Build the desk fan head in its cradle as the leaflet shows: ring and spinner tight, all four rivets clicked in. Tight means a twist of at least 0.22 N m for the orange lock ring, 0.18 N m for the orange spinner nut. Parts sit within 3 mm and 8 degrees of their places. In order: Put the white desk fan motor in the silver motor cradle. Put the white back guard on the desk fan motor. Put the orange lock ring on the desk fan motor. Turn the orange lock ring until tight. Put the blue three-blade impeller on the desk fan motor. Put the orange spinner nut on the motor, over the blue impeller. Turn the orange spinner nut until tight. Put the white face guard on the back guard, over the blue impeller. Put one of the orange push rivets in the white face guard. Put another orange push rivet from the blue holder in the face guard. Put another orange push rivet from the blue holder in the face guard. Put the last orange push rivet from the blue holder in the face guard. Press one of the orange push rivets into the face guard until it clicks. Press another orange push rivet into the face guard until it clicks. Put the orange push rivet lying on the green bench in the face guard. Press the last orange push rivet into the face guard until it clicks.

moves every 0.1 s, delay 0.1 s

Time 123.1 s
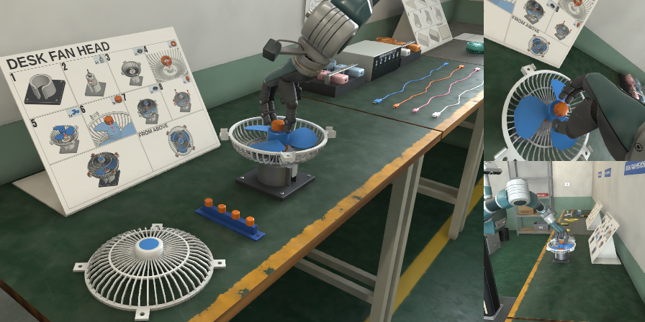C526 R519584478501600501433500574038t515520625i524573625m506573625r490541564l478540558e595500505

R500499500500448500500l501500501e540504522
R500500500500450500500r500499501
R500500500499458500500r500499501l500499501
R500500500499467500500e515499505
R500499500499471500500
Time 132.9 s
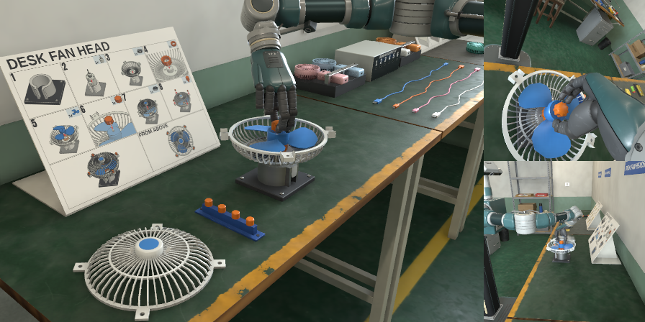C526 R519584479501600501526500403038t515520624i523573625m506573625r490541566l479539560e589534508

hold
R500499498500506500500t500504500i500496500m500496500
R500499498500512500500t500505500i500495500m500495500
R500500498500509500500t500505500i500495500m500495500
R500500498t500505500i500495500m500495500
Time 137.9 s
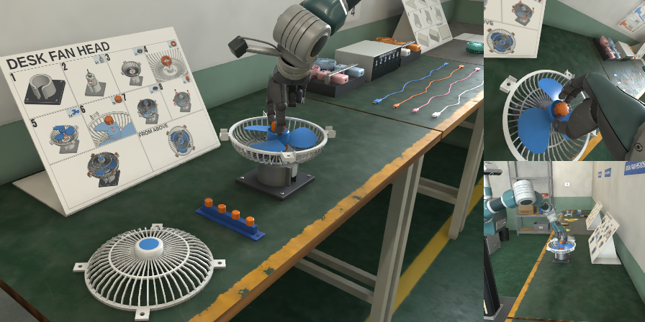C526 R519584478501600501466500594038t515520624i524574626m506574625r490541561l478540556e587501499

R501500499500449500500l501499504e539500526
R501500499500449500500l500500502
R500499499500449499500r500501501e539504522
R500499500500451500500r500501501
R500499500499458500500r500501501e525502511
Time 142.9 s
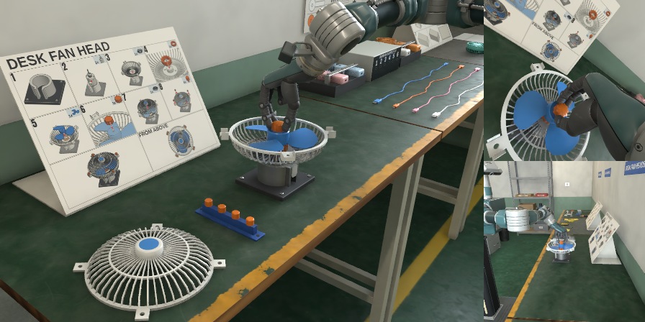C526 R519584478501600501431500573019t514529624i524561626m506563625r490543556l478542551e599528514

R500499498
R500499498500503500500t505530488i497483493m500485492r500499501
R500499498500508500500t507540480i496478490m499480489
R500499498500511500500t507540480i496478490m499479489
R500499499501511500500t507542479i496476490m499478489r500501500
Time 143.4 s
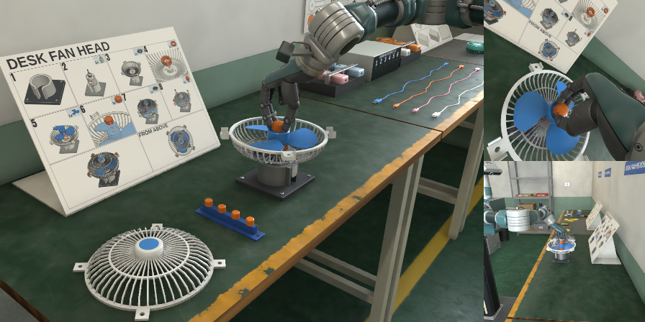C526 R519585478501600501437500578017t514530624i523561625m505563625r490542556l478542551e597528512

R500499499501511500500
R500499498500512500500t507542478m496477488e490499494
R500499498500512500500t508543478i490483492
R500499499500512500500
R501500500500512500500t510540478i493488494m503474486
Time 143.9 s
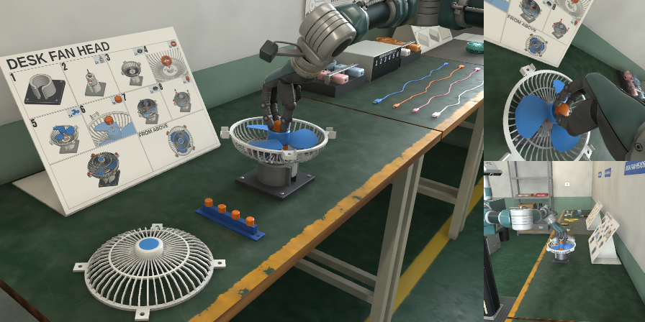C526 R519584478501600501455499589011t514532623i526553623m500564626r490543556l478542551e591528509

R501500499500511500500
R501500499501511500500t508538480i495486493m503473485e491496494
R500500499501512500500e489489492
R500500499500512500500e490487492
R501500499500512499500e491485492
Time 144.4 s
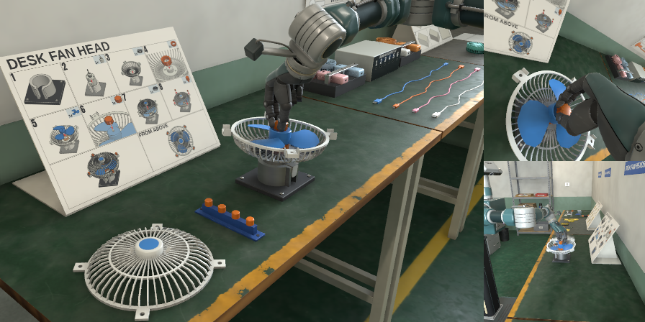C526 R519584478500600502476498597012t513533623i523553624m507566626r490543556l478542551e586525506

R502500499500512499500i497487494m498472485e491483491
R502500499500512500500e491486491
R502500499500512500500t513538480i498488494m498470484e492486491
R503500499499512499500m498469482e493485491
R503501499499512499500
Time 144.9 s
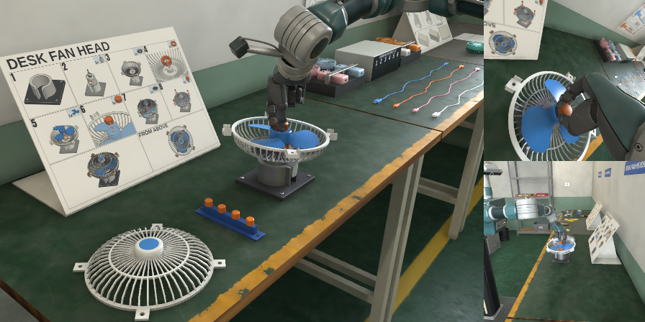C526 R518584478500600502497498600011t510533622i523552623m506567626r490543556l478542551e582517501

R501501499500512500500i497491495m499468482
R501500499500510500500e494501495
R502500499499507499500
R503501499499506499500t515538480i499492497
R503501499500505500500
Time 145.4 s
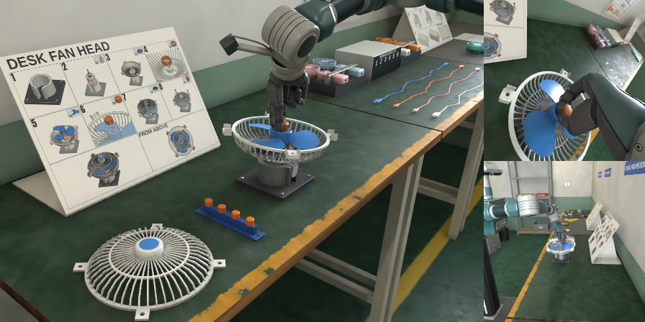C526 R518584478500600501513499599008t513535622i522549621m506567626r490543556l478542551e579516499

R502501498500504500500t505533482i498489495m499469483
R502501496499504499500t499528483i496484492m499482492
R501499493499506499500t499523486i494478490r500500499e495498495
R501499492499508500500t500523486m499487494e494491492
R501500492499507500500t503521487i493478490m499485492e495493493
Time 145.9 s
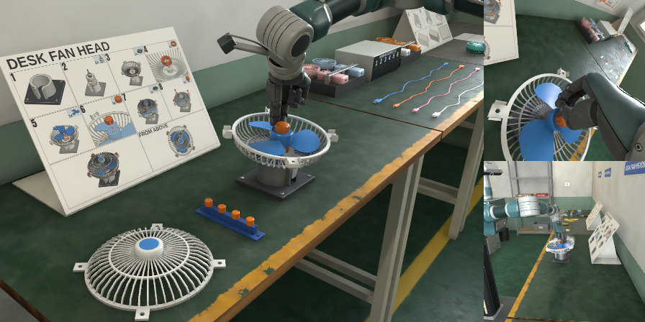C526 R519584480500600502524498597000t517553617i525553625m506552622r490543556l478542551e578515497

Rt503522487i493477490m498483491
Rt503522486i493477489m498482490
R500499498500500500500t504523485i493476488
Ri492475488m498481489
Rt504524484
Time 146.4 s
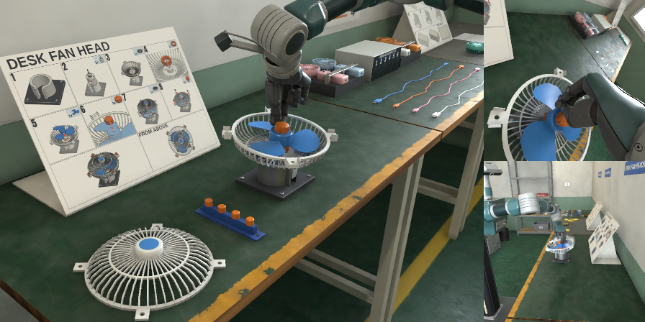C526 R519584480500600502529498596000t516553618i525552626m506550623r490543556l478542551e578514496

hold
Rm498482489
R500499498500500500500t504525483
hold
Ri491477488
R500500497m498483489
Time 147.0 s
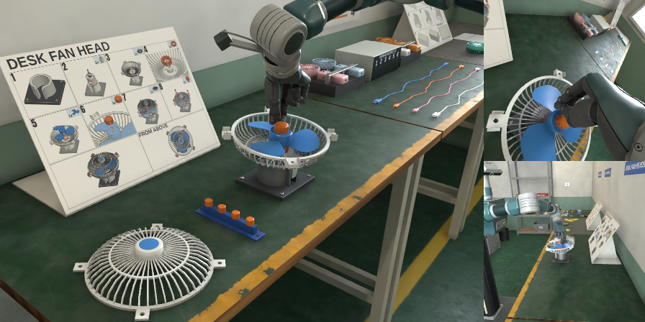C526 R519584481500600503530497595000t517553618i525551626m506549623r490543556l478542551e578514497

R500500499500500500500
Rt504526483
hold
Ri491477488
Rm498483489
R500499499500500500500
hold
Rt505527482
R500500498
R501500497t504525484i491478489m498485490
R501500495t502510494i496490496m500497496r500498502l501499502
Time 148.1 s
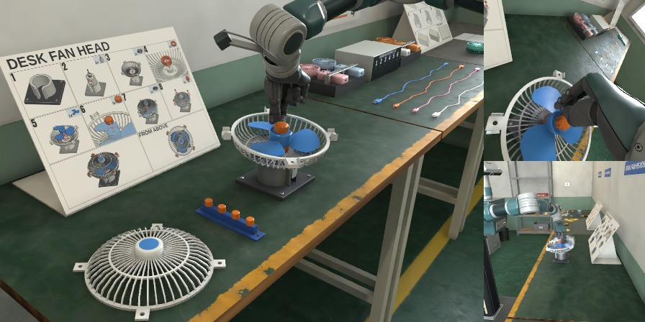C526 R519584481500600503530497595000t516553619i526550626m506547623r490543556l478542551e578514497

R501501493499499500500t499484503i498509499m500515501r500499504l500499503
Rt498469505i498521500m501524502r500499506l501498507
Rt498469505i498519499r500499505
Rt496469505m500513501
Rt493472503r500500502l500500502
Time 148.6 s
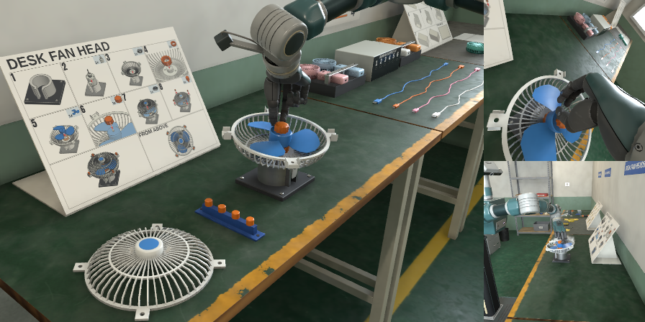C526 R518584481500600502530498596026t520531623i524572625m507572625r490541563l479540558e578514497

Rt492477502r500500502
Rt496492500i500501500
Rt500505500r500500502
Rt502510500r500499501
Rr500499501
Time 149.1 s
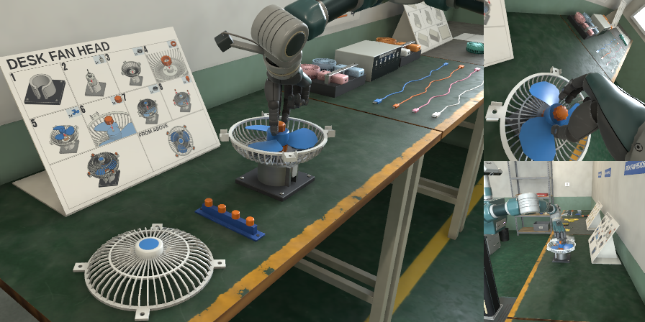C526 R519584480500600502529498596042t514516624i524573625m506574625r490541565l479540559e578514497

hold
R500499498500494500500
R500499499500477499500l500499500
R501499499500461499500
R501499499500454499500e528489520
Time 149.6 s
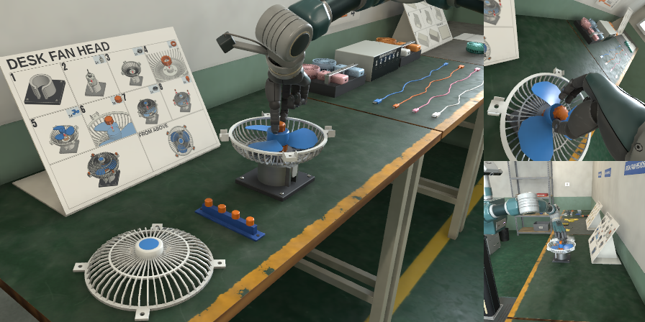C526 R519584479501600502498498600038t515520624i524573625m506574625r490540566l478539560e583513500

R501499499501453500500
R501499499501454500500e534493521
R501499499500460500500
R500499498500477500500
hold
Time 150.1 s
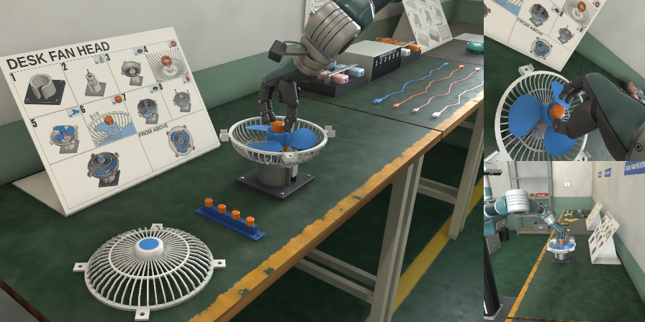C526 R519584480500600502433499575039t515520624i524573625m506574625r490540566l478539560e598509510

R499500498500499500500
hold
hold
R501500498499495500500t500504500i500496500m500496500
R501500496499489500500t500505500i500495500m500495500
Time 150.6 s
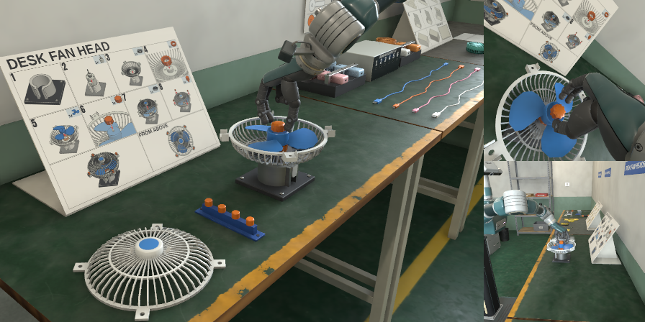C526 R519584479500600502431499572038t515520624i524573625m506574625r490540566l478539560e599510510

R501500496499487499500t500505500i500495500m500495500
R501500496498488499500t500505500i500495500m500495500
R501500497499492500500t500504500i500495500m500495500
Rt500504500i500495500m500495500
Rt500505500i500499500m500495500
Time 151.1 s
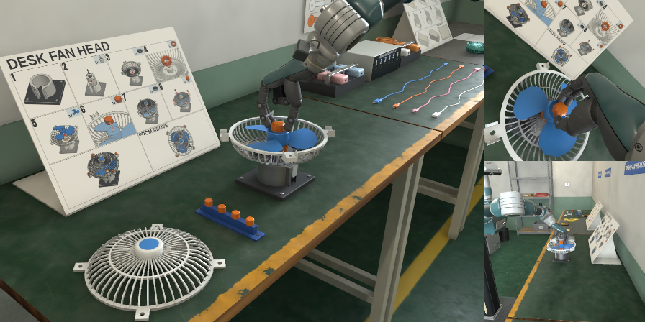C526 R519584478501600500418501558023t515527625i524565626m506565625r490540566l478539560e603511512

R500500499t500509498i499495499m500496499
Rt502526491i498487496m499489495r500501498l501501498
R500500499500501500500t505540481i497479492m499481490r500500497
R500500499500505500500t505542478i497478491m499479489r500500497l501500497
R500500498500509500500t505543477i496476490m499478488r500500497l500500497e493496496
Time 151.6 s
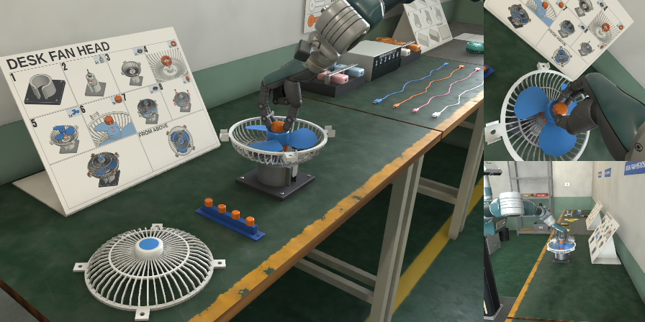C526 R519584478501600500419501559018t516531624i524563625m506564625r490540564l479540558e602511512

R500500498500511500500r500500497
R500500498500512500500t505539480i495478491m498479489r500500497l500501498
R500500499500512500500t505533486i496483494m498482492r500500497l501501498
R500500499500512499500t506530487i496484494m500483492l500501498
R500500499500512499500i495483493m503486494r499501497l500501498
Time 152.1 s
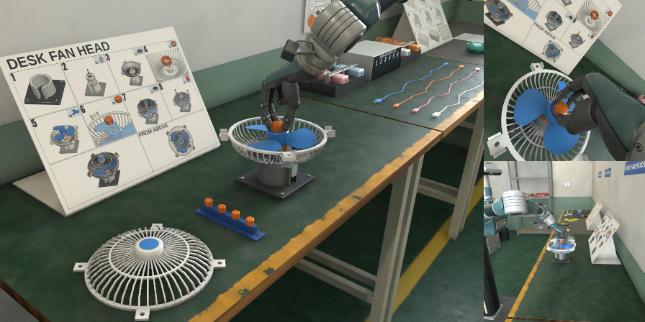C526 R519584478500600499433501575015t513532624i526563625m503562624r491540559l479540554e597510509

R500500498500511500500t507534484i495480492m502484492l500500498
R500500498500511500500t509538481i495478491m501481491l500501498
R500500498500512500500t511541478i495476490m500478489r500501499
R500500498500512500500r500502499
R500500499500512499500i492478490e490499493
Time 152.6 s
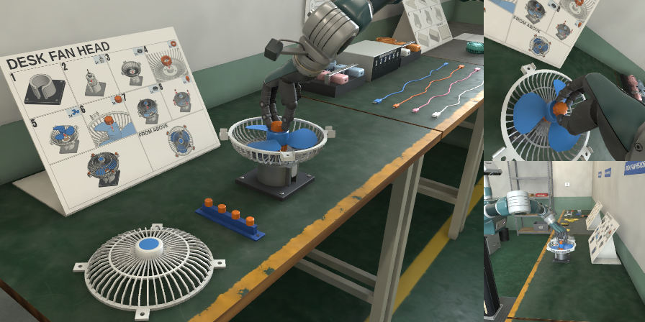C526 R519584478500600499451501587013t511533623i530560625m505562625r490541556l478542551e592511507

R500499499500512499500t512534483i490482492m501482491
R500499499500512500500t513531486i491483493m502484492
R500500499500512500500t515535483i493480491m502481490
R501500499500512500500t516539479i493478490m501479489
R501500499500512500500t517541478i493476489m500477488
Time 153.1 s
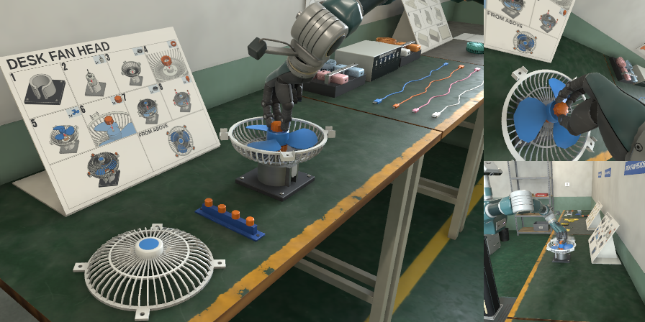C526 R519584478500600499473501596014t508533623i528560625m506563625r490543556l478542551e587511504

R500500499500511499500t518541478
R500500499500508499500t520541477
Ri498475489m502480489
hold
hold
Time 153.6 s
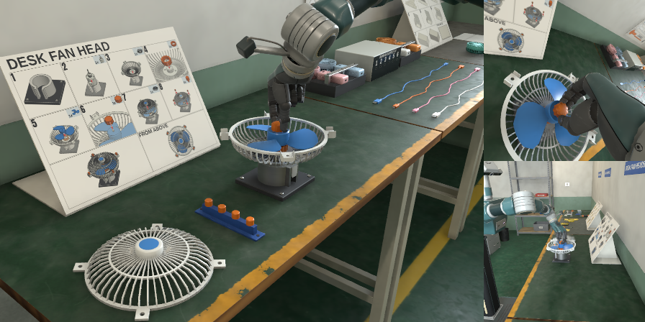C526 R519584478501600499483501598016t508531623i518564625m503560624r490543556l478542551e585512502

Rt511524492i502486496m502490496
Rt499500500i501499500m501500500
Rt499499500i500501500m500501500
Rt500499500i499501500m499501500
Rt501499500i499502500m499502500
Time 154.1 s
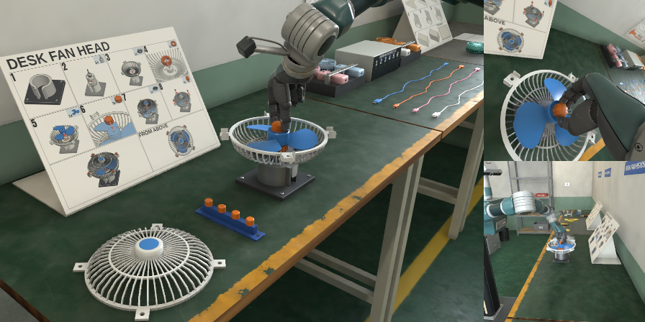C526 R519584478501600499483501599020t507529624i519566626m503562625r490543556l478542551e585512502

Rt501498500i499502500m500502500
Rt504491500i501509500m501509500r500500503l500499503
Rt505491500i503510499m502510500r500499504
Rt505494500i504506499m503507500r500498507l501498506
Ri504500500l500499503
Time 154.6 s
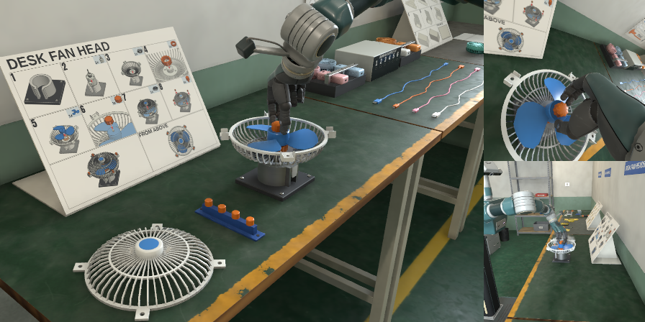C526 R519584478501600499483501599039t513520624i521576625m505573625r490541562l479540556e585512502

Rt502500500r500500503l500500503
Ri501498500m501500500r500500502l500500502
R500497498t501497500i501502500m501504500r500500502
R499488497t501492500i500508500m500509500
R496478493501497501500i500508500m500508500r500500502l501500501e500487496
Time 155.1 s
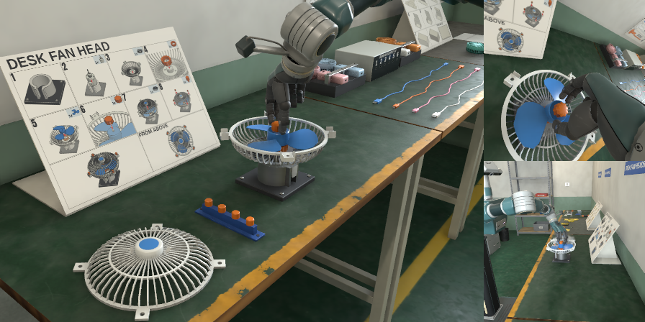C526 R519581478501600500483501599049t515515624i524579626m506579625r490541565l478540558e585511502

R486477481501489501500e494485490
R477483467501480501500l500499501e487491485
R470496457500472500500e483501485
R468508452500466500500e481507485
R467514450500463500500e481510485
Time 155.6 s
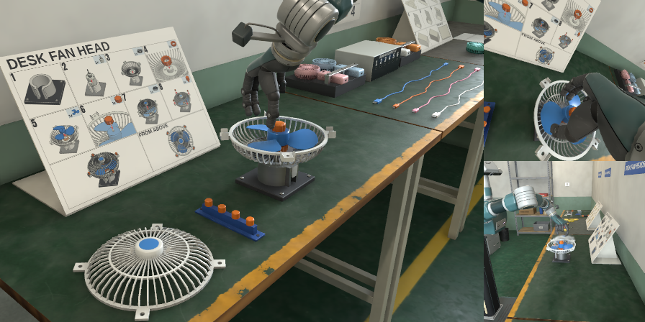C526 R504578458501600500440500580055t515512624i523582625m506582625r490541566l478539560e578508495

R467514450500462501500e482512485
R467511450500462501500e482513484
R467509450500462501500e482514483
R467506449500462501500e482526485
R467503449499462501500e482545487
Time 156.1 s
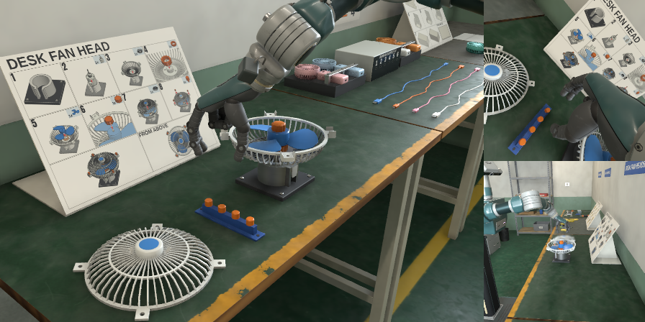C526 R486583431501600501402500521055t515512624i523582625m506582625r490541566l478539560e568515485

R466501450499462501500e481550481
R466502451500462501500e480539472
R468508452500463501500e479528463
R472516456499467501500e481524459
R481524471499478501500
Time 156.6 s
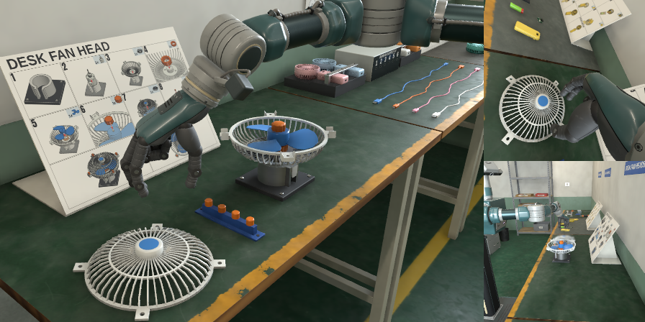C526 R470587408501600501408501461055t515512624i523582625m506582625r490541566l478539560e557534469

R490524486499489501500
R498516496
R501505499
R501500501500500501500
R501500500
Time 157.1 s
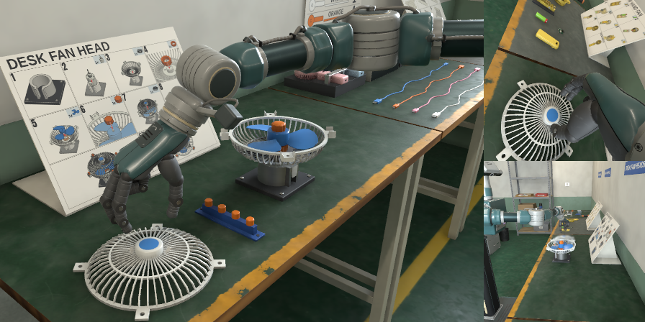C526 R467593405500600500412500452055t515512624i523582625m506582625r490541566l478539560e555540464

R501501500
R500507502e500502498
R500515504e500505498
R500521503e501512497
R500523502e502521496
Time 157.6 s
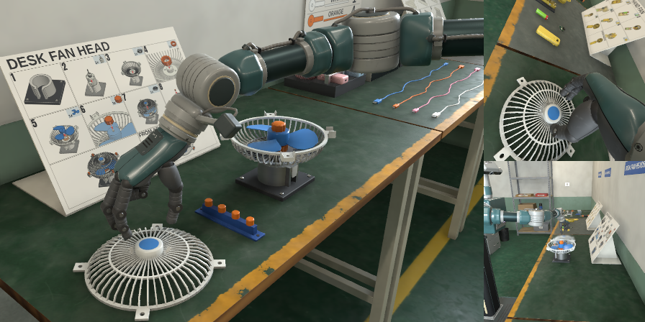C526 R466601406500600500412500452055t515512624i523582625m506582625r490541566l478539560e556542463

R500520502e501520495
R500515501e502516496
R501508500e500508497
hold
hold
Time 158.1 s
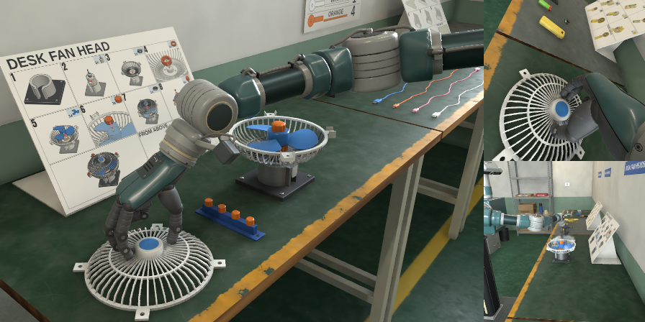C526 R466606406500600500412500452055t515512624i523582625m506582625r490541566l478539560e556549462

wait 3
R502498501
hold
R501499500
hold
hold
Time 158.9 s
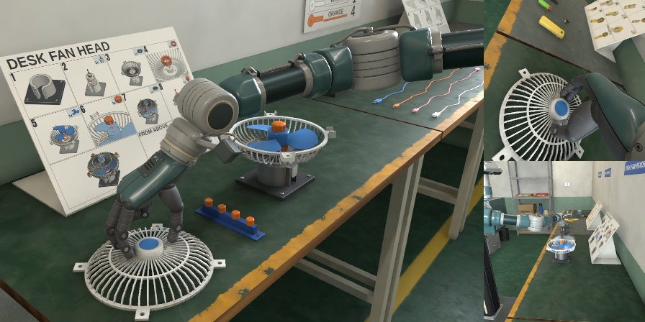C526 R466606407500600500412500452055t515512624i523582625m506582625r490541566l478539560e557548462

R501500499t500506500i500495500m500495500
R501500498
Ri500495500m500495500
Rt500504500i500495500m500495500
Ri500495500m500495500
Rt499503500i500495500m500495500
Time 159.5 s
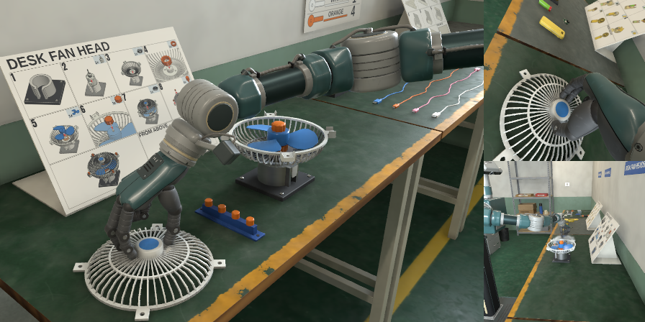C526 R466606406500600500412500452040t516519624i523574625m506574625r490541566l478539560e556549462

Rt499503500i500495500m500495500
Rt500502500i500499500m500499500
Rt501510499i500496499m500497499r500500498l501501498
Rt502518496i499492498m500493497r500500497
Rt502520496i499491498m500492497r500500497l501501497
Rt502520496i499489498m500490497r500500497
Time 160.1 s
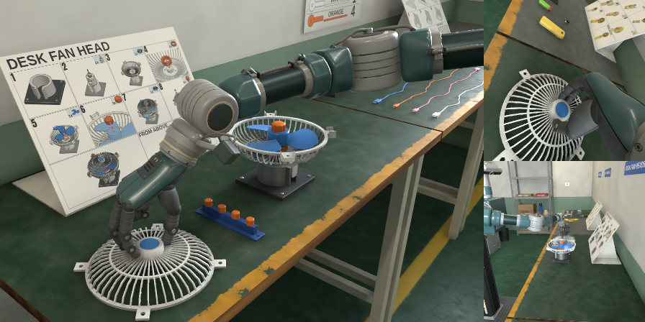C526 R466606406500600500412500452035t515521624i524572625m506571625r490541564l479540557e556549462

R501497499r500500497l500500498
R501485500r500500497l500500498
R502470500499500500500t501520495r500500497l500500498
R503458502
R504453504r500501497l500501498
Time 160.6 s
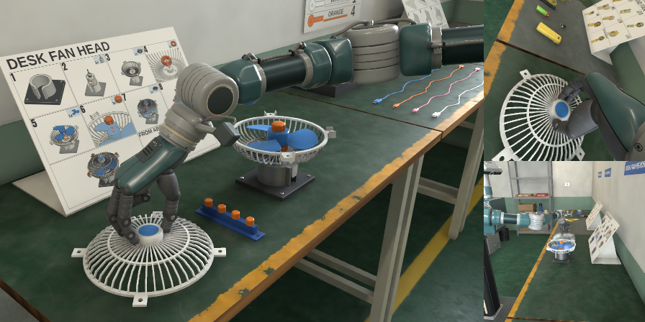C526 R467593407500600499412500452035t515521624i524571626m506571625r490541559l479540554e556543464

R507451508e501473513
R510452512e503472516
R513455517t502520495r499501498l500501498
R517460522
R522469529
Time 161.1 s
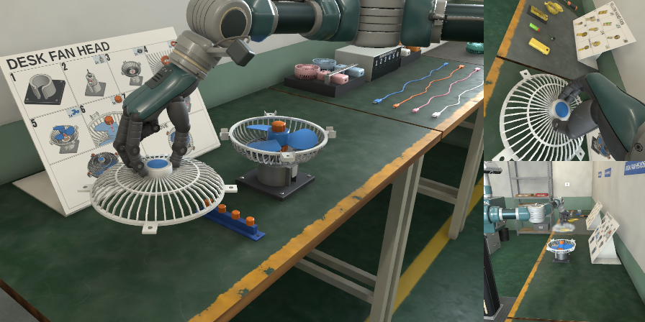C526 R472571414499600499412499452035t516521624i524571626m506571625r490542556l478542551e560530475

R526477534500499499500
R528485538
R529491540
R530495540
R530496539501499500500
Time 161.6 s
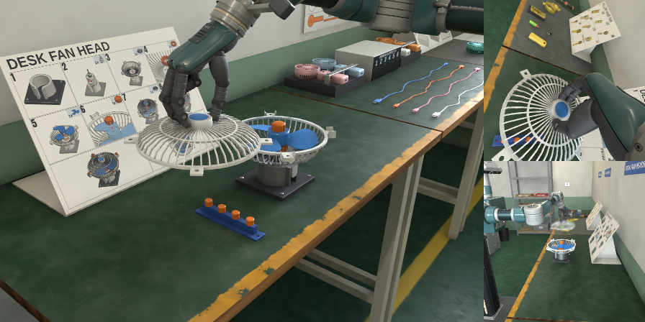C526 R489563437500600499413500451035t516521624i524571626m506571625r490542556l478542551e573530495

R530497539
R529498539
R529498540
R529499540
R529500539500499499500
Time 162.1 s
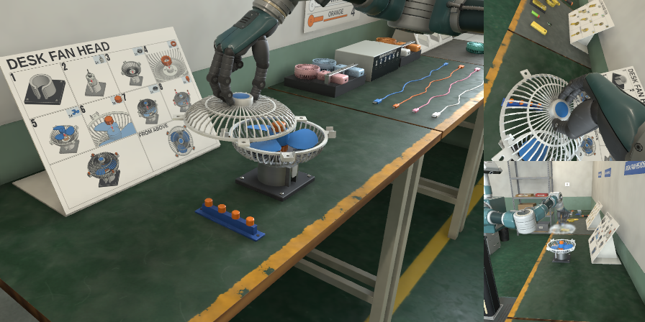C526 R503562457499600500413499451035t516521624i524571626m506571625r490542556l478542551e592533510

R528501538e540488522
R528505538e541487520
R527508537
R521516527
R513518517
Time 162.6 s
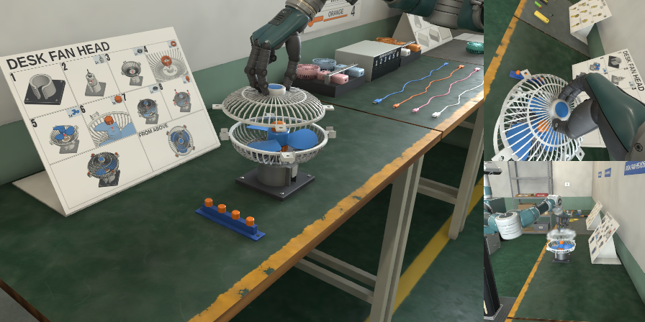C526 R519567477500600499413500450035t516521624i524571626m506571625r490542556l478542551e612532519

R506513507
hold
hold
hold
hold
hold
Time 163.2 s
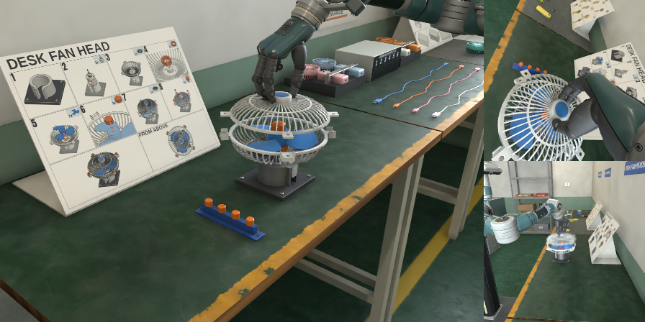C526 R519569478500600500413500450035t516521624i524571626m506571625r490542556l478542551e615534519

R499500498
hold
hold
R500499498
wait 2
R500505498500498500500
R500511497500497500500
R500512498
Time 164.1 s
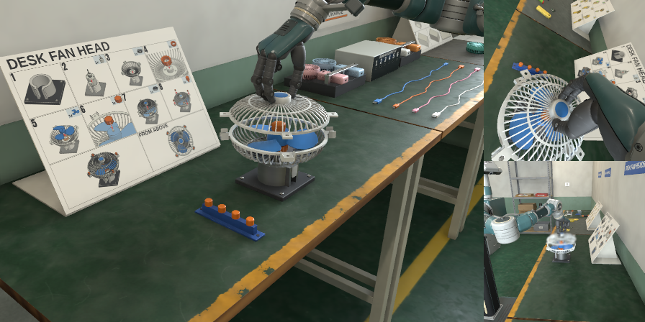C526 R519571478500600500414500448035t516521624i524571626m506571625r490542556l478542551e614536519

R500510498500499500500
R501509498
R501508498
R500504499
hold
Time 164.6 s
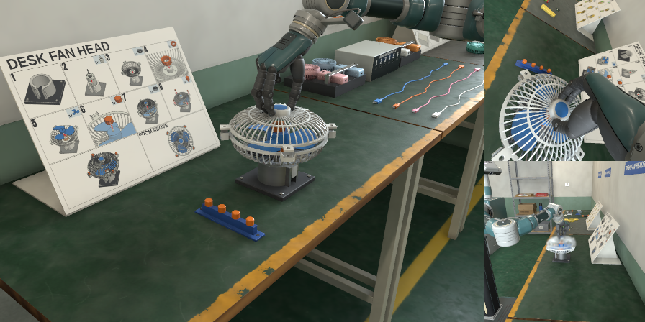C526 R519576478500600499415500447035t516521624i524571626m506571625r490542556l478542551e615538519

hold
hold
R500501498
R500503498
R500504498
R500504499
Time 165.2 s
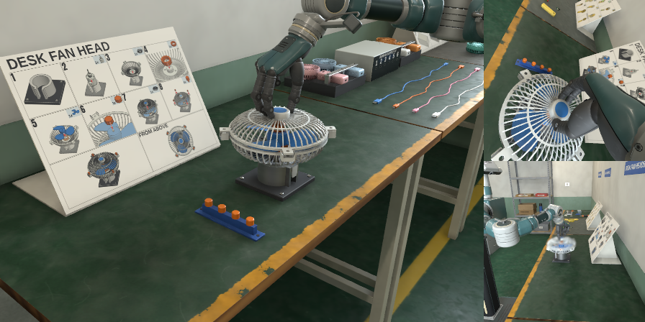C526 R519578478500600499415500447035t516521624i524571626m506571625r490542556l478542551e614539519

R501504499
R501504499
R500503498
R500499499
hold
R500500498
